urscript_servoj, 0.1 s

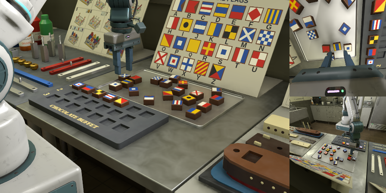R joints -16 48 18 85 -17 50 -54, 579 275 62, 0 0 -100, -100 -7 0, 38. Torso joints 527. Camera -62 -542 423, 61 68 -41, 74 -67 -2
servoj([-0.2877, 0.8359, 0.3101, 1.4885, -0.3023, 0.8679, -0.9435])
rq_move(168)
set_torso([0.527])

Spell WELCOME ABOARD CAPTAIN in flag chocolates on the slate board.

servoj([-0.3366, 0.9288, 0.3013, 1.3207, -0.3076, 0.9331, -0.9282])
